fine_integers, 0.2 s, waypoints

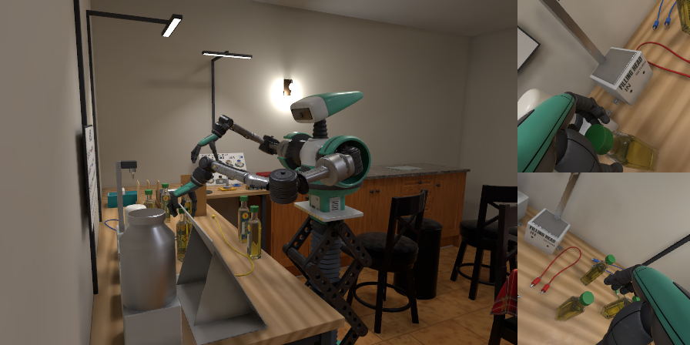R 439 -381 357, 1 0 -100, 100 -5 1, 96, tips 15 -12 123, 21 106 124, 4 106 125, -13 107 122, -28 104 102. L 592 -33 191, 0 0 -100, -94 35 0, 54, tips 15 -13 125, 24 -81 125, 6 -82 125, -10 -41 66, -22 -40 59. Base. Camera 741 1288 547, -32 -93 -15, -94 33 1
43924,-38115,35748,22678,21665,49,9600,1495,-1203,12306,2110,10565,12424,395,10633,12532,-1254,10668,12163,-2815,10436,10223,59174,-3344,19139,-17871,25817,-7,5384,1461,-1256,12475,2400,-8126,12546,601,-8155,12547,-970,-4063,6596,-2175,-3959,5943,0,0,0

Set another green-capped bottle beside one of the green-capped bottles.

43925,-38052,35778,22675,21665,52,9600,1492,-1200,12307,2112,10562,12425,393,10631,12533,-1256,10666,12164,-2816,10434,10224,59127,-3334,19093,-17865,25820,-12,4438,1461,-1754,12475,2400,-7628,12546,601,-7638,12548,-969,-4062,6603,-2162,-3960,5952,3,34,-2
